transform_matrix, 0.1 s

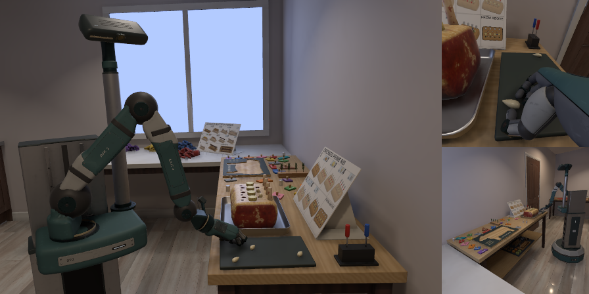R 172 497 9, -34 48 -81, 82 58 0, 14, tips 17 26 106, 17 67 107, 6 43 74. Base. Camera 1061 -60 559, -85 49 -19, 51 86 -3
matrix: -0.468 0.816 -0.341 0.172 0.660 0.579 0.479 0.497 0.588 -0.001 -0.809 0.009; gripper: 0.014; thumb: 0.017 0.026 0.106; index: 0.017 0.067 0.107; middle: 0.006 0.043 0.074
base: 0.000 0.000 0.000

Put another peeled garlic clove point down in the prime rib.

matrix: -0.467 0.816 -0.340 0.171 0.661 0.578 0.479 0.497 0.587 -0.001 -0.809 0.007; gripper: 0.007; thumb: 0.017 0.031 0.106; index: 0.017 0.062 0.107; middle: 0.006 0.043 0.073
